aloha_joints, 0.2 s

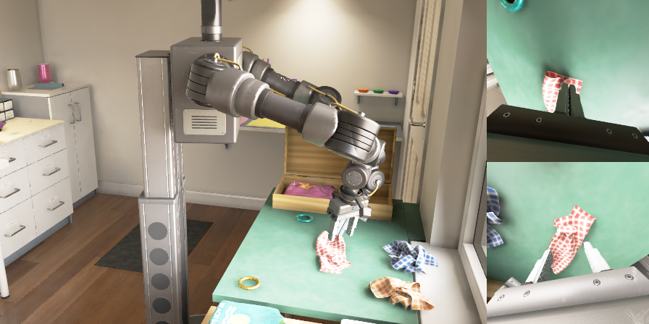R joints 76 28 -106 100 -62 -6 36, 442 -158 99, -12 17 -98, -84 -55 1, 60. L joints 72 -11 -130 43 -56 38 51, 466 5 26, -43 -15 -89, 89 -24 -39, 2. Torso joints 801. Base. Camera 209 -1473 742, -4 95 -31, 100 4 1
[1.250, -0.197, -2.264, 0.744, -0.972, 0.671, 0.882, 0.02, 1.328, 0.490, -1.857, 1.745, -1.085, -0.106, 0.635, 0.55, 0.801, 0.000, 0.000, 0.000]

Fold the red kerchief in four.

[1.246, -0.199, -2.268, 0.738, -0.970, 0.673, 0.881, 0.03, 1.308, 0.506, -1.847, 1.757, -1.060, -0.147, 0.785, 0.55, 0.803, 0.000, 0.000, 0.000]
